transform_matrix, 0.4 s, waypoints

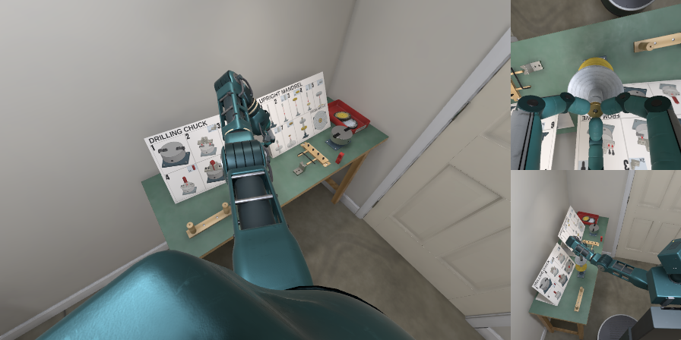R 450 441 268, 1 0 -100, -63 78 0, 18, tips 0 -17 136, 14 8 136, -16 9 136. Base. Head 46 52. Camera 80 53 825, 42 44 -79, 72 -69 0
matrix: -0.775 -0.632 0.005 0.450 -0.632 0.775 0.002 0.441 -0.005 -0.002 -1.000 0.268; gripper: 0.018; thumb: 0.000 -0.017 0.136; index: 0.014 0.008 0.136; middle: -0.016 0.009 0.136
base: 0.000 0.000 0.000
head: 0.806 0.913

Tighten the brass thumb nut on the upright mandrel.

matrix: -0.395 -0.919 0.003 0.452 -0.919 0.395 0.004 0.442 -0.005 -0.001 -1.000 0.266; gripper: 0.026; thumb: 0.000 -0.022 0.136; index: 0.018 0.010 0.136; middle: -0.020 0.012 0.136
base: 0.000 0.000 -0.001
